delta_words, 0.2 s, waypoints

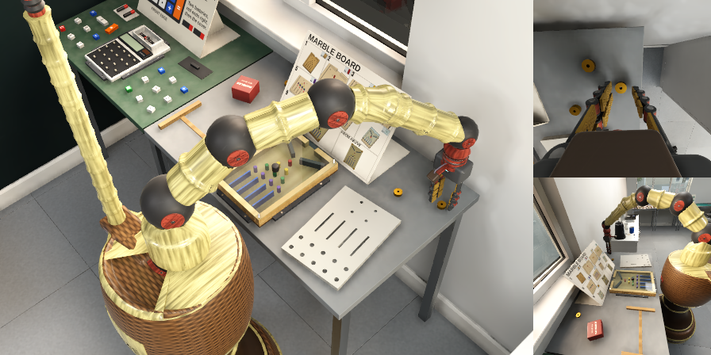R 430 1456 1104, 0 100 1, 66 0 -76, 41. Camera 1499, -4 77 64, 100 5 0

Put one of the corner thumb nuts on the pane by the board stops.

R left 1 up 1 away 2
